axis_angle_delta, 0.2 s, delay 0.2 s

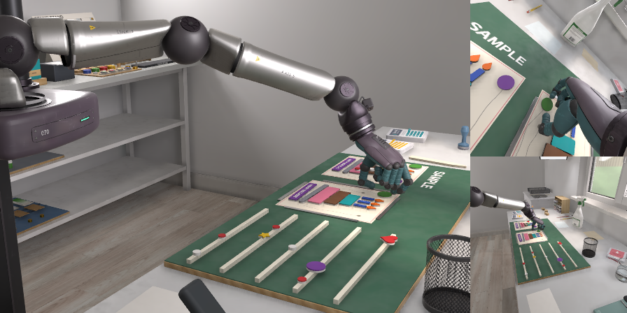R 698 395 769, -7 1 -100, 98 -17 -8, 22, tips 16 21 107, 17 71 108, 6 44 68, -10 41 60, -22 41 54. Camera 871 -883 1216, -36 89 -28, 93 37 -1

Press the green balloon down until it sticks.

position: -2.1 0.3 -1.1; rotation: 0.12 0.99 0.00 3.5; gripper: 2.1; thumb: 0.0 0.1 0.0; index: 0.0 0.1 0.0; middle: 0.0 -0.1 0.6; ring: 0.0 0.0 0.4; little: 0.0 0.0 0.3
